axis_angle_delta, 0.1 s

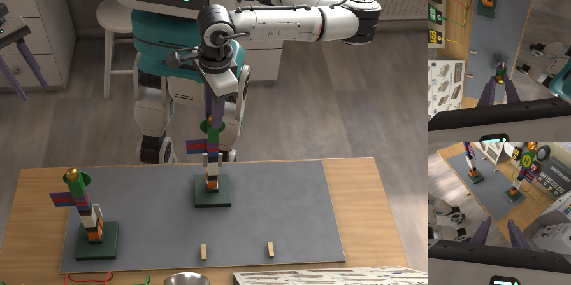R 406 -279 293, 28 50 -82, 87 -50 0, 48. L 416 181 324, 0 0 -100, -79 -61 0, 24. Base. Camera 1122 341 1148, -61 -14 -78, -23 97 1

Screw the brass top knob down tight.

right position: 0.0 0.0 0.0
left position: 0.0 -0.1 0.0; rotation: 0.00 0.00 -1.00 29.8; gripper: 1.4
base: 0.0 0.0 0.0
